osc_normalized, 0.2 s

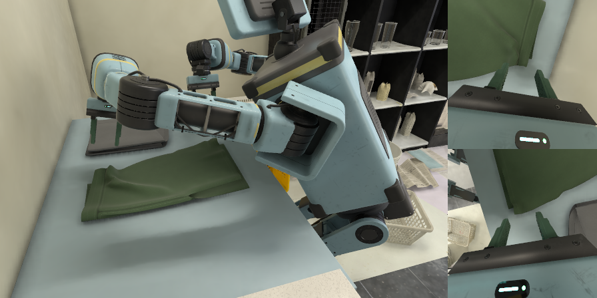R 419 -61 139, -21 31 -93, 82 57 0, 55. L 617 255 139, 7 35 -93, 81 53 26, 55. Base. Camera 28 871 573, 28 -81 -52, -95 -32 0

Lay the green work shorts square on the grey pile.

[0.005, 0.007, 0.000, 0.000, 0.000, 0.000, -0.16, -0.012, 0.001, 0.002, 0.000, 0.000, 0.000, -0.15, 0.000, 0.000, 0.000]
